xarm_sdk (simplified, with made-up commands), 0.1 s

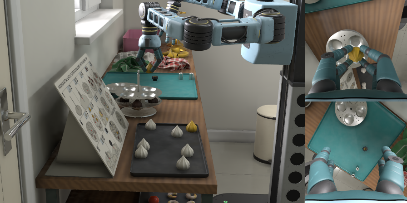R 461 -314 221, 28 20 -94, 57 -82 0, 112, tips 18 -66 131, 19 66 131, -19 66 132, -19 -66 131. L 499 92 173, -1 1 -100, -99 16 1, 15, tips 19 16 130, 19 -15 131, -19 -15 131, -19 15 130. Base. Camera 401 1782 564, 5 -95 -30, -100 -5 1
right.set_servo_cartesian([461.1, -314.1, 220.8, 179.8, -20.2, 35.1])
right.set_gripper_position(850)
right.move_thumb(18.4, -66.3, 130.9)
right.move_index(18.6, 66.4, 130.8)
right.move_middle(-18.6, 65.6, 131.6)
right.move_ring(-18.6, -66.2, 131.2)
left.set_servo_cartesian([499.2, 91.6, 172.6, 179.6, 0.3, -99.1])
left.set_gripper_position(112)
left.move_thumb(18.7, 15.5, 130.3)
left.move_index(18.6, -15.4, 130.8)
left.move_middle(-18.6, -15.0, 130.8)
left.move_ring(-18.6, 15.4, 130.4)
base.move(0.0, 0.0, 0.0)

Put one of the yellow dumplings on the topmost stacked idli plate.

right.set_servo_cartesian([461.3, -313.9, 220.8, 179.8, -20.2, 35.1])
right.set_gripper_position(846)
right.move_index(18.6, 66.3, 130.9)
right.move_middle(-18.6, 65.0, 131.7)
right.move_ring(-18.6, -65.7, 131.3)
left.set_servo_cartesian([499.4, 90.3, 129.1, 180.0, 0.0, -99.2])
left.set_gripper_position(3)
left.move_thumb(18.0, 11.8, 129.2)
left.move_index(18.6, -9.8, 129.1)
left.move_middle(-18.6, -8.3, 128.7)
left.move_ring(-18.6, 9.7, 128.6)
base.move(0.0, 0.2, 0.0)
